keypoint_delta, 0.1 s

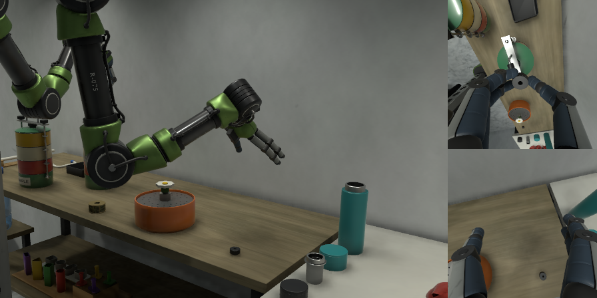R 100 280 1275, 47 74 48, 71 0 -70, 126, tips 0 -75 146, 12 74 147, -12 74 147. L -454 156 1750, 1 100 0, 84 0 54, 16, tips 0 16 146, 12 -15 146, -12 -19 147. Base. Camera 1322, 0 21 98, 100 -2 0

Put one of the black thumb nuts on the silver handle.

R500500500 L443515517488500493514500506t500490497i500507498m500512496 B500500500
